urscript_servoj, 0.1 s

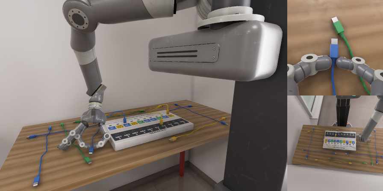R joints -49 87 -38 83 -75 -89 107, 444 277 20, -50 29 -82, 35 93 11, 7, tips 0 -18 158, 30 116 164, 0 12 160, -30 115 165. Torso joints 968. Base. Camera -217 405 404, 83 -50 -23, -52 -85 -1
servoj([-0.8535, 1.5161, -0.6675, 1.4498, -1.3118, -1.5487, 1.8704])
rq_move(243)
set_thumb([0.000, -0.018, 0.158])
set_index([0.030, 0.116, 0.164])
set_middle([0.000, 0.012, 0.160])
set_ring([-0.030, 0.115, 0.165])
set_torso([0.968])
set_base([0.000, 0.000, 0.0000])

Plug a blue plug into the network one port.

servoj([-0.8472, 1.4573, -0.7058, 1.4701, -1.3276, -1.6055, 1.9030])
rq_move(255)
set_thumb([0.000, -0.008, 0.153])
set_index([0.030, 0.109, 0.169])
set_middle([0.000, -0.003, 0.152])
set_ring([-0.030, 0.109, 0.170])
set_torso([0.971])
set_base([0.000, 0.000, -0.0001])
